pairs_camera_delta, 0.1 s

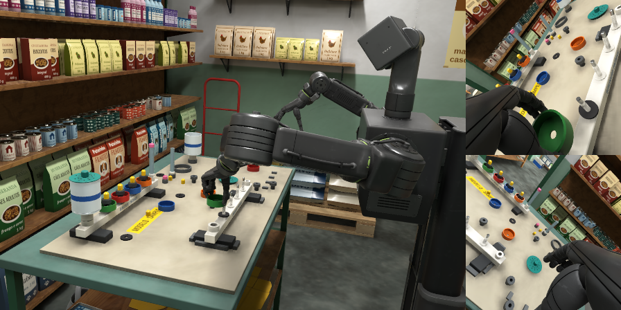R 210 -103 1534, -5 96 27, -97 -11 23, 81, tips 13 -10 103, 18 89 104, 3 90 105, -11 90 102, -24 88 86. L -47 126 1186, -5 96 27, 67 24 -70, 52, tips 13 -7 104, 20 -71 105, 5 -71 105, -8 -35 48, -18 -34 43. Base. Camera 598, 5 -96 -28

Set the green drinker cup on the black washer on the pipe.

R: position x=+0 y=+0 z=+0 rotation rx=+0.0 ry=+0.0 rz=+0.0 | L: position x=+19 y=-21 z=+49 rotation rx=+0.3 ry=+0.1 rz=+0.0 grip=-14 thumb thumb_x=+0 thumb_y=-13 thumb_z=-1 index index_x=-1 index_y=+7 index_z=+0 middle middle_x=+0 middle_y=+7 middle_z=-1 ring ring_x=+0 ring_y=+0 ring_z=+0 little little_x=+0 little_y=+0 little_z=+0
